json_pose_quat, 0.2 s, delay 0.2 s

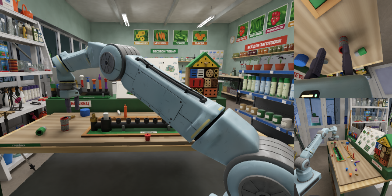R 733 77 117, -1 0 -100, -47 88 0, 40. Base. Camera 42 324 288, 67 -72 -18, -73 -69 0
{"arm": {"position": [0.733, 0.077, 0.117], "rotation": [0.005, 0.245, -0.970, 0.000], "gripper": 0.040}, "base": [0.000, 0.000, 0.000]}

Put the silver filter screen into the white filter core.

{"arm": {"position": [0.751, 0.097, 0.106], "rotation": [0.001, 0.480, -0.877, 0.000]}}
